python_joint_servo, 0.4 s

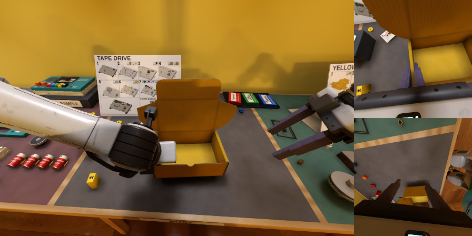R joints 100 98 -84 122 -67 82 -35, 354 -346 146, 22 40 -89, -87 49 0, 86. L joints 113 13 -113 124 -111 71 -71, 419 10 62, 49 -6 -87, -13 -99 0, 9. Torso joints 278. Base. Camera 154 -15 456, 75 -13 -65, -17 -99 0
right.servo_j([1.752, 1.718, -1.469, 2.132, -1.168, 1.437, -0.608])
right.gripper.move(0.086)
left.servo_j([1.972, 0.235, -1.968, 2.160, -1.939, 1.232, -1.246])
left.gripper.move(0.009)
torso.move(0.278)
base.move(0.000, 0.000, 0.000)

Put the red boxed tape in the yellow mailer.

right.servo_j([1.753, 1.723, -1.468, 2.137, -1.169, 1.436, -0.608])
left.servo_j([1.973, 0.235, -1.967, 2.163, -1.940, 1.233, -1.242])
left.gripper.move(0.008)
base.move(0.023, 0.003, 0.194)
